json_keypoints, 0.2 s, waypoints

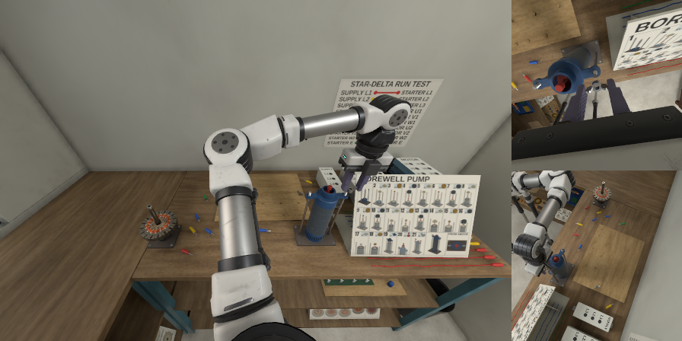R 701 -169 277, 1 1 -100, 25 -97 -1, 34. Base. Camera 255 21 623, 78 19 -59, 24 -97 0
{"arm": {"points": [699.8, -170.5, 396.6, 694.2, -143.5, 276.8, 707.5, -195.5, 276.5]}, "base": [0.0, 0.0, 0.000]}

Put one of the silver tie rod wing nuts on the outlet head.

{"arm": {"points": [700.0, -170.3, 393.8, 695.9, -149.5, 273.9, 706.2, -189.6, 273.7]}, "base": [0.1, 0.1, 0.000]}
